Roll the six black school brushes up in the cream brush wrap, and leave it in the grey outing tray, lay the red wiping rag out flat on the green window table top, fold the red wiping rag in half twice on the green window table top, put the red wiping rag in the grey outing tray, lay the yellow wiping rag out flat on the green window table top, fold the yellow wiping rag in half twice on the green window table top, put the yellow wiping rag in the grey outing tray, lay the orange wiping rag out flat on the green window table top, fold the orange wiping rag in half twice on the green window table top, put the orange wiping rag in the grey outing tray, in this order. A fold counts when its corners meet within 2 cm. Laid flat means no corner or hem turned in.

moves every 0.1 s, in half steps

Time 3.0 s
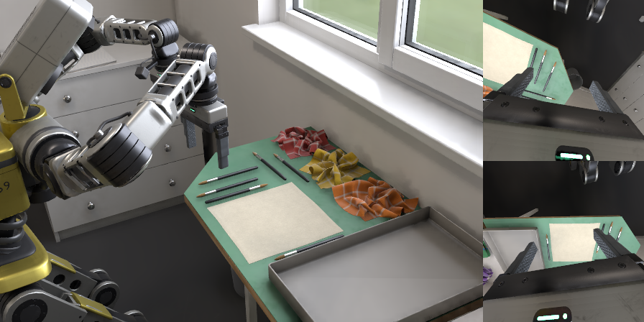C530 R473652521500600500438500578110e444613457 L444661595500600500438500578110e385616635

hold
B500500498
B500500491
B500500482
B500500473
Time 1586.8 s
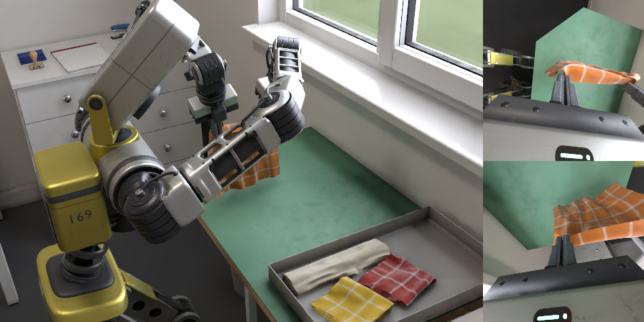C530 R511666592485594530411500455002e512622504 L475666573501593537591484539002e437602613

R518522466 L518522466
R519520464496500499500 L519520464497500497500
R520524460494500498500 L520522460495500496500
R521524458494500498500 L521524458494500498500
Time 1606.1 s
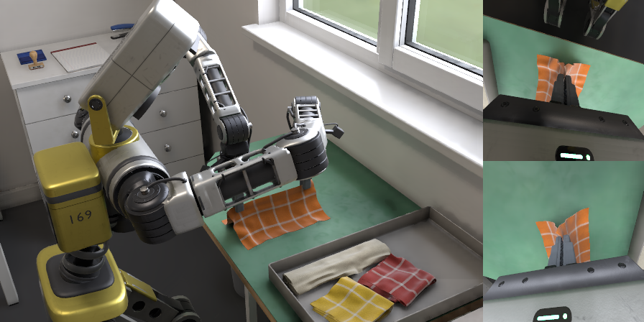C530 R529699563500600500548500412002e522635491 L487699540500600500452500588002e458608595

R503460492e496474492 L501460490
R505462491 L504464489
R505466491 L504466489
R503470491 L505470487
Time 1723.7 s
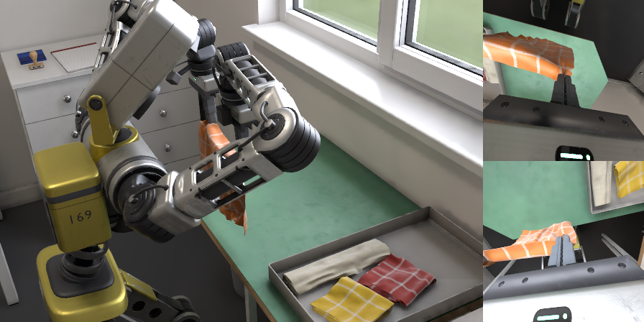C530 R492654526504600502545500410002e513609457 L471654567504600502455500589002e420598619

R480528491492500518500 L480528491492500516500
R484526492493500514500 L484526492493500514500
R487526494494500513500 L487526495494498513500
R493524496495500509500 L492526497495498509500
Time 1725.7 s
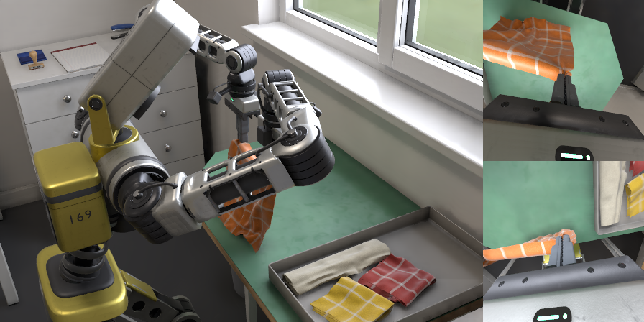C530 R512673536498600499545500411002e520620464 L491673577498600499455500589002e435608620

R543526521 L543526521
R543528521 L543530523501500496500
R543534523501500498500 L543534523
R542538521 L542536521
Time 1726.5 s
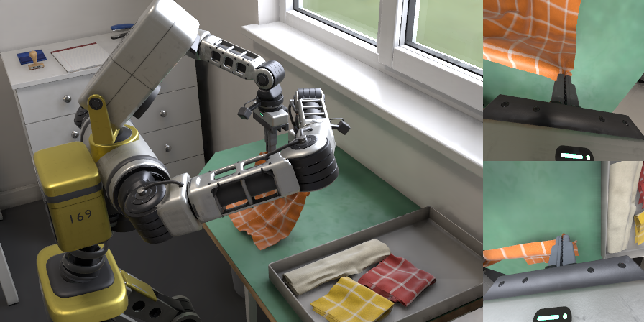C530 R530689545500600500545500411002e524629473 L509689587500600500455500589002e447618619

R538546517 L540546520e530526487
R538548519 L538548519e529530489
R538550519 L536550519e529534491
R536550519 L534550518
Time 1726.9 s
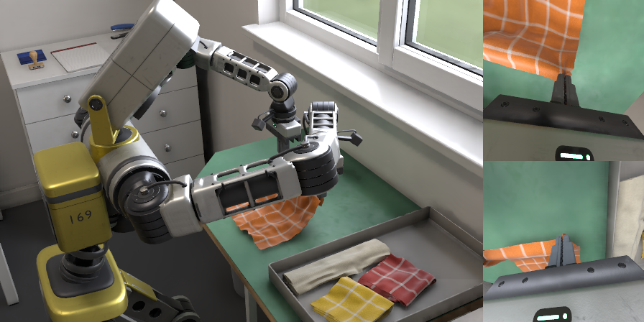C530 R538699549500600500545500411002e525636478 L517699591500600500455500589002e453624617

R533548515 L532548517
R529546514 L531546515
R528544512 L527544513
R526540511 L523540512
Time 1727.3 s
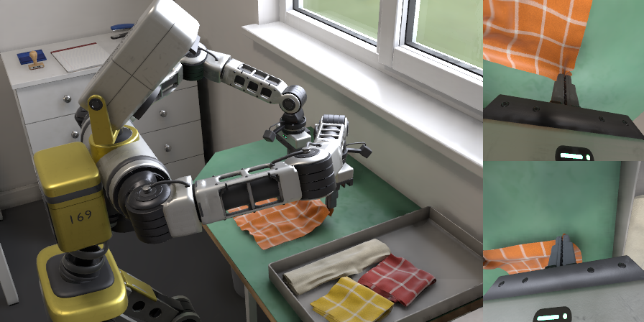C530 R545709552500600500545500411002e525642484 L524709594500600500455500589002e458632614

R524534510 L521536512
R518530508 L520530511
R514526507 L516526508
R511522506 L511522506
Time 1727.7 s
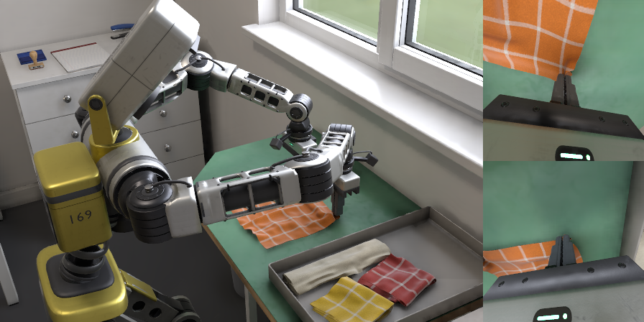C530 R549716554500600500545500411002e524646487 L528716596500600500455500589002e461638612

R509518505 L509518505
R506512502
hold
hold
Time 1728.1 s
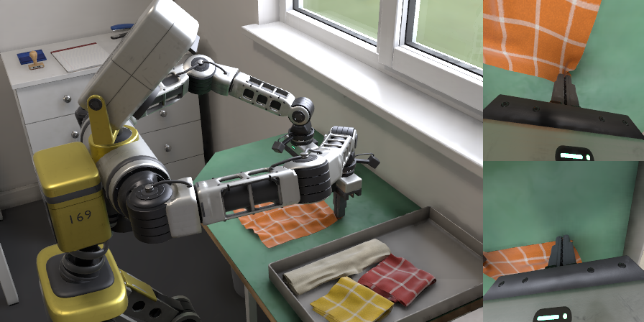C530 R550717555500600500545500411002e524648489 L529718597500600500455500589002e462640612

R501508498 L500504500
R503510499500500500511 L501506503499500502511
R504510493 L500506506e501500498
R507506492500500500507 L497506509500500500507e499496502
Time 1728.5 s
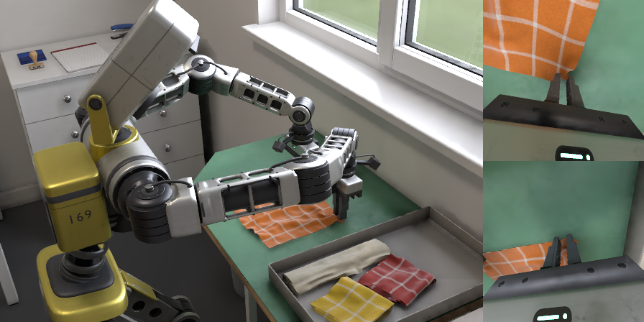C530 R551718554500600500545500411019e524648489 L529718598500600500455500589020e462640611

R508506488 L496506511
R508504490498500499509 L496506511500500500508
R508504488 L495506513
R508504488500500500508 L495506513501500503507
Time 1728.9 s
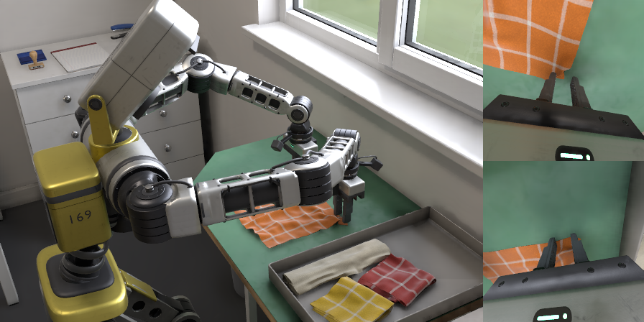C530 R552718552501600500545500411035e524648488 L528718599501600499455501589036e461640613

R508504488 L495506515
R505504491 L496506511
R505504491 L496506511
hold
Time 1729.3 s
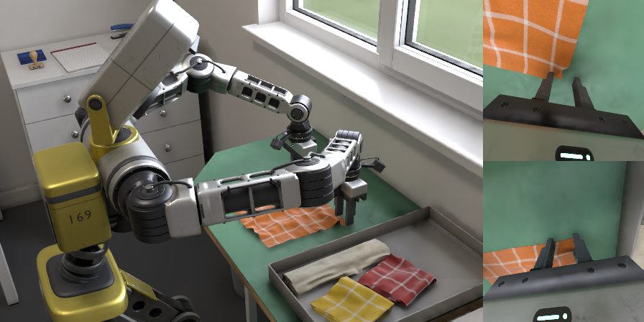C530 R553718551500600501545501411035e525648486 L528718601500600499455501590037e461640613

R503496497 L496498505
R503488497 L496490505
R501476498 L499478502
R498468499 L500470500
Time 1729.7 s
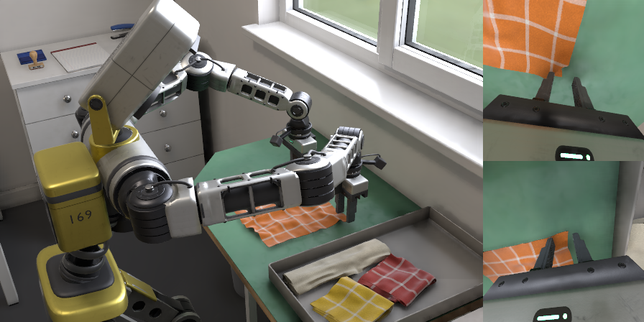C530 R553715551500600500545500411036e525647485 L528715601500600500455500589036e460639614

R500472494 L496472505
R504478489500500500503 L492478510500500500503
R504478482 L489478515500500500503
R505474479 L485474518
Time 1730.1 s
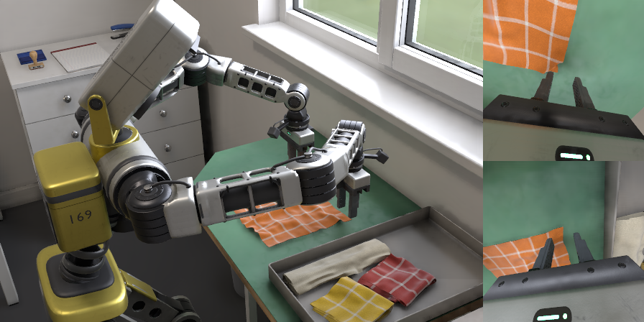C530 R554710548501600500545500411039e525644483 L526710604500600500455500589039e458636616

R506470475 L483470519e480476514
R507468473 L483468519e481474513
R505470474 L482470521
R506472477 L485472520
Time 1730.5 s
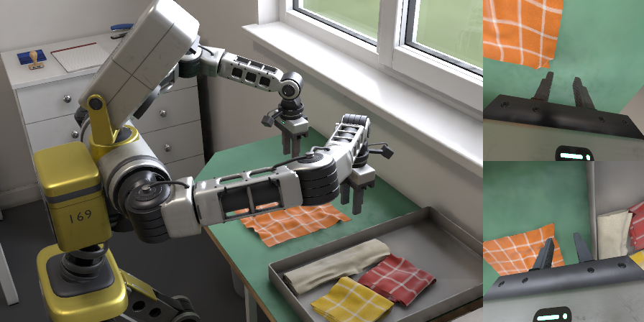C530 R555703542501600501545500411039e526640477 L522703608500600500455500589039e454631619

R505476480 L489476515
R504482482 L490482511
R503490492 L494490506
R501496498 L499496504
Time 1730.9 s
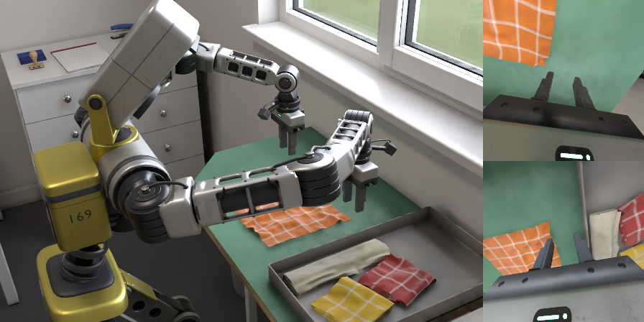C530 R556700540501600501545500411039e526638474 L520700610500600500455500589039e451629621

hold
hold
R491504497499502502497 L501504496500502500496
R479506495 L504508493500506500491
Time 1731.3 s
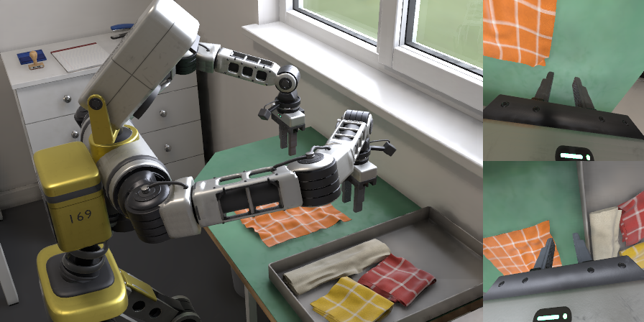C530 R555700539500600500544500410036e526638474 L521700610500600500456500590030e451629621

R471508492500502500497 L507510492500508500500
R467508491500504500493e498488480 L508512490500510500495
R463510492500504500500e498490480 L508514488500512500500
R459508490500504500497 L511516487500514500495
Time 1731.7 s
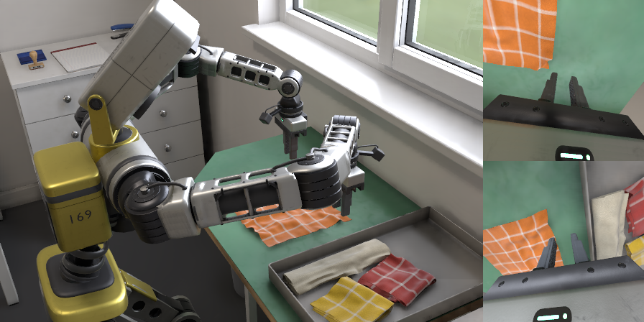C530 R547702537500600500542500409026e526637469 L522703607500600500464500593020e453631619

R455510489500504500500 L511516487500514500500
R451512488500506500496 L511518487500514500495
R447512488500506500500 L511518485500516500500
R447512488500506500496 L511518485500516500495
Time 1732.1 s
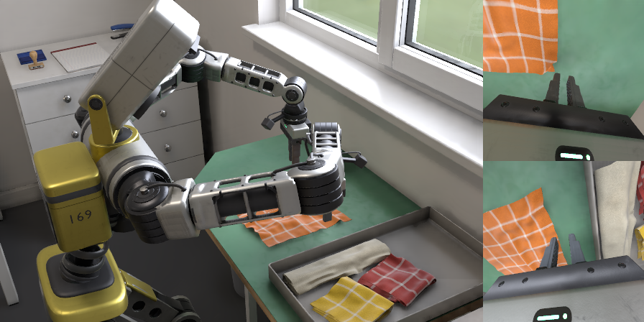C530 R537704535501600500538500408018e526637465 L525707604499600500474500597009e456634617

R446512486499504502500 L511516485501514498500
R446514486499504502497 L511516487501512498500
R445514488500506500500 L510514489500512500500
R445514488500506500496 L508514490500512500490
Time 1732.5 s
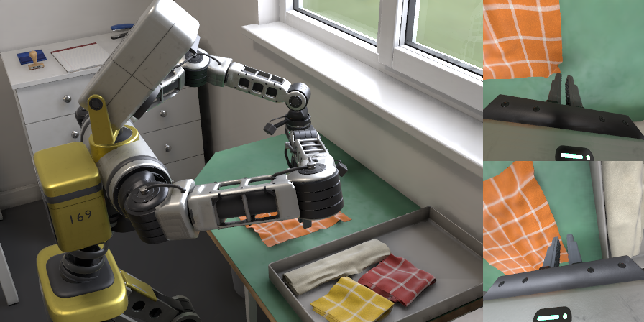C530 R525707532501600500535500406011e525637461 L527710602500600500484500599000e458636615

R448512486500506500500 L505512491500510500500
R449512487499504502500 L507508492500508500500
R453510488499504502500
R455510489500504500496e499494497 L501502498
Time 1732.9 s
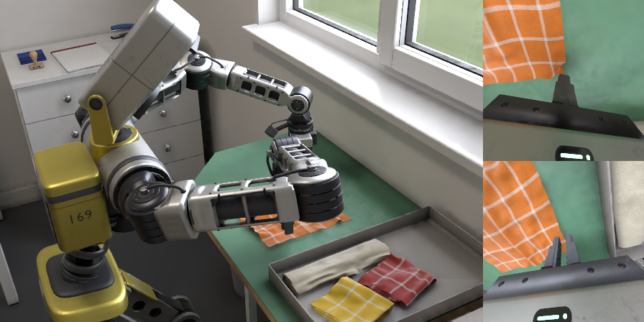C530 R514710529500600500531500405003e525637460 L528711600500600500488500599000e460638614

R459510490500504500500
R465508492500504500495
R470508494
R475508494499502502500 L500502500
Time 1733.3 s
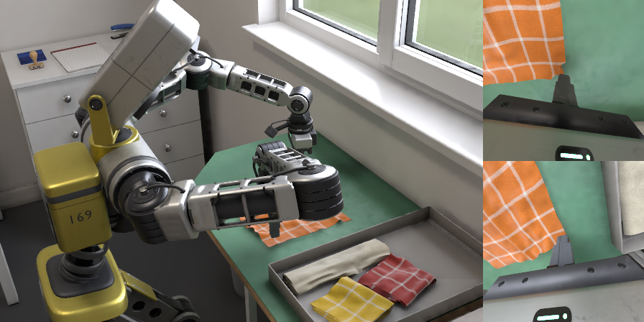C530 R507711527501600500529500404000e525636460 L528712600500600500488500599000e460638614

R485518495 L500514500e504498495
R496526499 L500526500e503506497
R500528500 L500528500
R500526500 L500526500
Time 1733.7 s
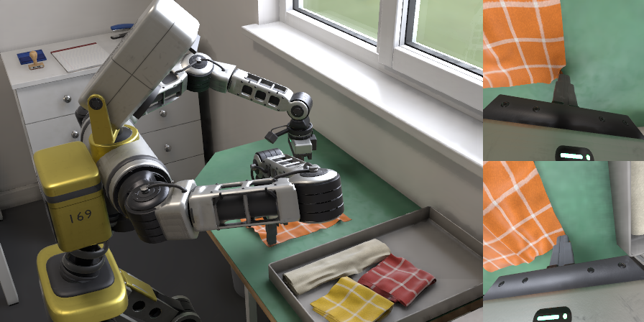C530 R506716527500600500529500404000e526639461 L528716600500600500488500599000e460639614

R500520500 L500520500
R500514500 L500514500
L500508500
hold
L501506503
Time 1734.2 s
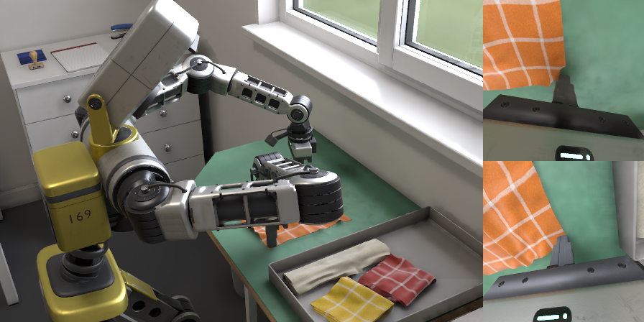C530 R506718527500600500529500404000e526640461 L528718600500600500488500599000e461641614

hold
L501506504
R501508498 L502506507
R499508497 L501506509
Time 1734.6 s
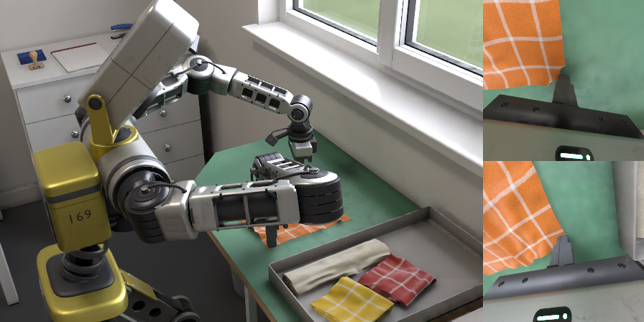C530 R506718527500600500529500404000e526640461 L528718601500600500488500599000e461641614

R499508496 L501506509
L502506511
R499508496 L502506511
R500508494 L501506511
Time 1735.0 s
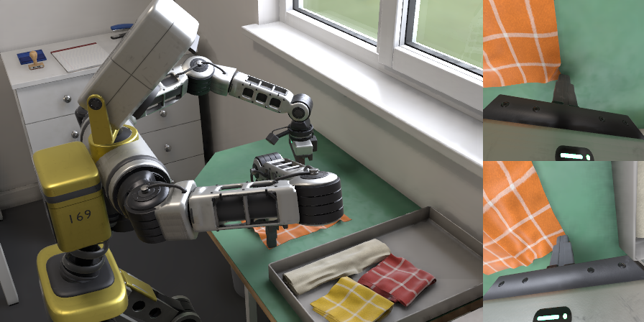C530 R506718527500600501529501404000e526640461 L529718603500600500488500599000e461642614

L501506509
L501506509
R498508495 L501506509
L501506509
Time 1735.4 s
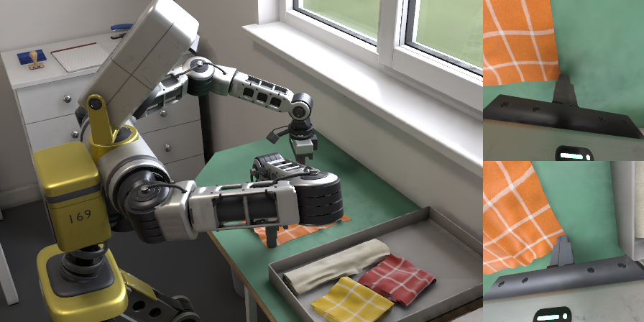C530 R506718526500600501529501404000e526640460 L529718605500600500488500599000e461642614

L500506506
R499508496
L499506502
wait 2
L499498502
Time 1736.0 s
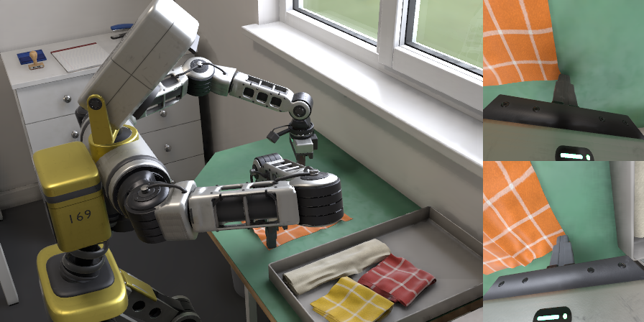C530 R506718526500600501529501404000e526640460 L529718605500600500488500599000e461642614

L499490502
L500476500
L499468497
L491474495500496500500
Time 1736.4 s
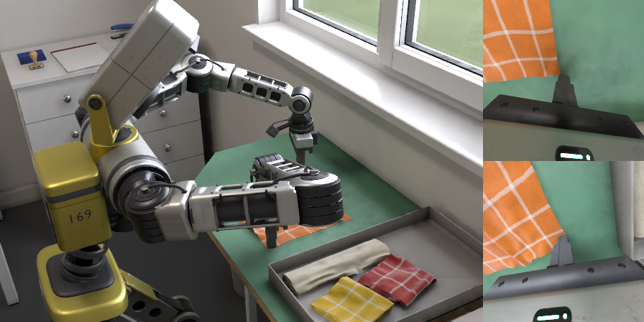C530 R506718526500600501529501404000e526640460 L529713605500600500488500599000e460640614

L482486490500492500500e489476509
L478492484500490500500
L473494480500490500500
L467494478500490500500
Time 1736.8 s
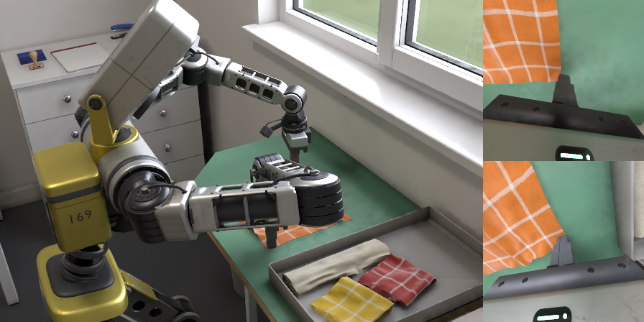C530 R506718526500600501529501404000e526640460 L524711602500600500481500598000e457636617

L463492477500490500500
L462492474499490502500
L459492471499490502500
L455494470500490500500e480474510
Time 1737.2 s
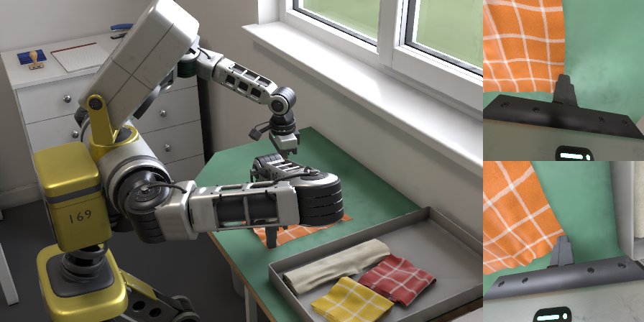C530 R506718526500600501529501404000e526640460 L515710596500600500474500596000e452631620

L454494467500492500500e478472509
L452496467499492502500e480478508
L450498466499490502500e482484509
L451500464500490500500e483482507
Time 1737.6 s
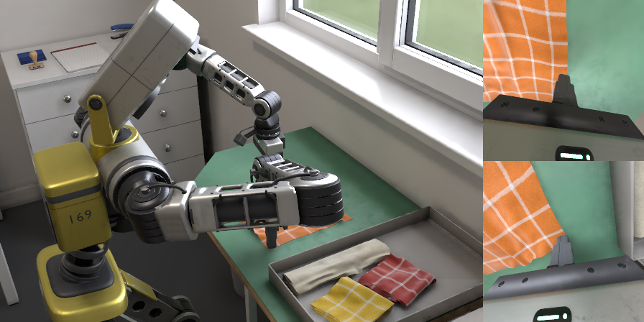C530 R506718526500600501529501404000e526640460 L505709589500600500467500594000e448626622

L453502465498490499500e486482504
L452502467500490500500
L452504467499490502500
L457506466499490502500
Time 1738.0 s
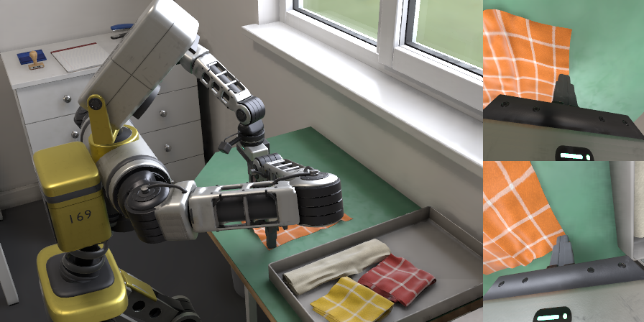C530 R506718526500600501529501404000e526640460 L494709581500600500460500592000e445623623

L458506469500490500500
L461506472500490500500
L465506473500492500500
L468508476499492502500e501488492
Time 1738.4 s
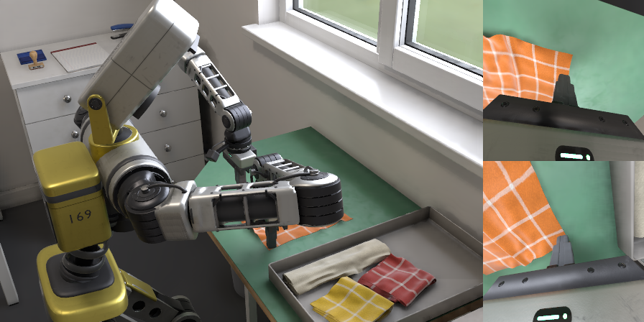C530 R506718526500600501529501404000e526640460 L486711575500600500454500589000e444621622

L469508479499490502500
L475506481500490500500
L480508485500492500500
L489516490500494500500
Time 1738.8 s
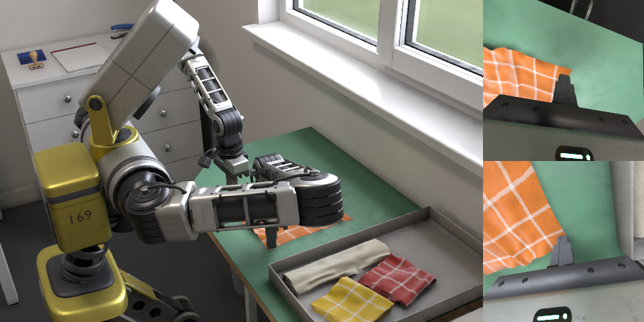C530 R506718526500600501529501404000e526640460 L481712572500600500448500585000e445619621

L497526497
L500528500
L500524500e508524507
L500518500e504526512
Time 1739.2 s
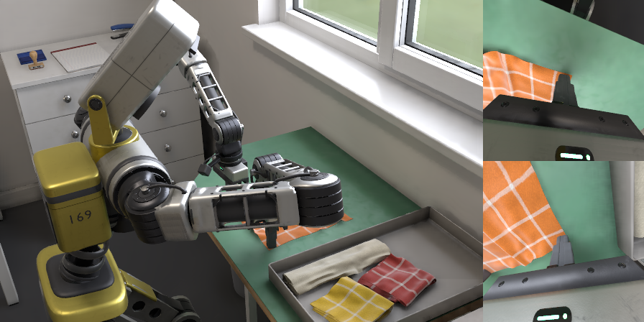C530 R506718526500600501529501404000e526640460 L481718571500600500447500585000e447622621

L502512501e501522511
L502506501
hold
L499506502
L499506504
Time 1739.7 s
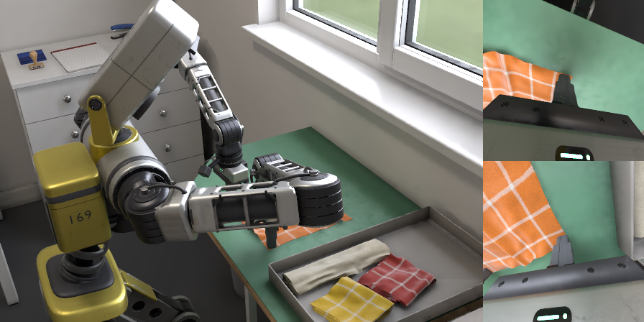C530 R506718526500600501529501404000e526640460 L481718571500600500447500585000e447625622

L498506506
L498506506
L497506508
L496506507
